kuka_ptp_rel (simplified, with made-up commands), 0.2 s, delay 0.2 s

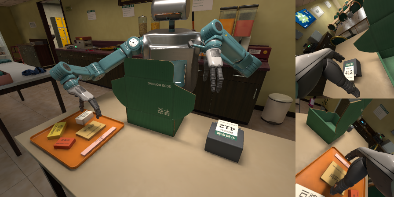R joints 43 55 -8 79 88 -94 -61, 499 -430 97, 0 0 -100, 44 90 0, 96, tips 15 -11 123, 21 105 124, 4 106 125. L joints 81 25 -49 117 46 -115 62, 512 113 237, 0 0 -100, -100 0 0, 96, tips 15 12 123, 21 -106 124, 4 -106 125. Torso joints 247. Base. Camera 1081 -126 458, -89 -3 -45, -2 100 -3

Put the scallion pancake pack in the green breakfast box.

R: PTP_REL {A1 0.94, A2 -0.65, A3 -0.56, A4 -1.32, A5 -0.59, A6 0.06, A7 -0.60}
